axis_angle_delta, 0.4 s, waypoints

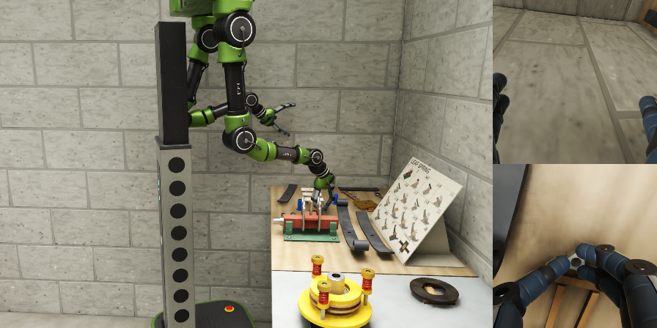R 488 -157 867, -3 0 -100, -100 -3 3, 5, tips 0 -13 144, 12 10 146, -12 8 146. L 486 219 1201, 99 0 -14, -14 0 -99, 126, tips 0 75 145, 12 -74 147, -12 -74 147. Base. Camera -294 -1600 1435, 29 93 -23, 96 -29 1

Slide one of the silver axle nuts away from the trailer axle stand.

right position: 6.9 2.9 -0.2; rotation: -0.20 0.89 -0.41 0.1; gripper: 0.0; thumb: 0.0 1.4 -0.6; index: 0.0 -1.2 -0.5; middle: 0.0 -1.1 -0.5
left position: 0.1 0.0 -0.1
base: 0.0 0.0 0.0
